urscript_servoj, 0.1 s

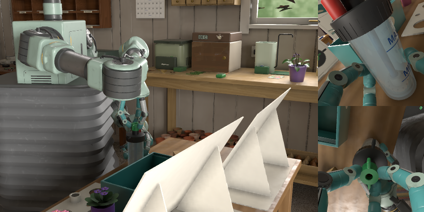R joints 78 39 -79 138 -136 123 102, 331 -146 168, 0 0 -100, -69 72 0, 20, tips 0 -23 147, 16 9 146, -6 11 147. L joints 17 22 -61 107 -114 23 -140, 355 -136 51, 24 -96 -15, -97 -24 3, 32, tips 0 58 146, 7 -4 148, -3 -5 147. Torso joints 354. Base. Camera 506 -1334 515, -8 97 -23, 100 8 0
servoj([1.3646, 0.6761, -1.3763, 2.4137, -2.3796, 2.1493, 1.7733]) # right
rq_move(220) # right
set_thumb([0.000, -0.023, 0.147]) # right
set_index([0.016, 0.009, 0.146]) # right
set_middle([-0.006, 0.011, 0.147]) # right
servoj([0.2967, 0.3913, -1.0571, 1.8635, -1.9937, 0.3955, -2.4519]) # left
rq_move(198) # left
set_thumb([0.000, 0.058, 0.146]) # left
set_index([0.007, -0.004, 0.148]) # left
set_middle([-0.003, -0.005, 0.147]) # left
set_torso([0.354])
set_base([0.000, 0.000, 0.0000])

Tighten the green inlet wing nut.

servoj([1.3632, 0.6731, -1.3774, 2.4070, -2.3815, 2.1596, 1.7911]) # right
rq_move(248) # right
set_thumb([0.000, -0.007, 0.140]) # right
set_index([0.001, 0.001, 0.138]) # right
set_middle([0.008, -0.005, 0.136]) # right
servoj([0.2955, 0.3964, -1.0617, 1.8597, -1.9942, 0.3936, -2.4604]) # left
rq_move(181) # left
set_thumb([0.000, 0.026, 0.141]) # left
set_index([-0.026, 0.015, 0.119]) # left
set_middle([0.027, 0.015, 0.119]) # left
set_base([0.000, 0.000, 0.0001])
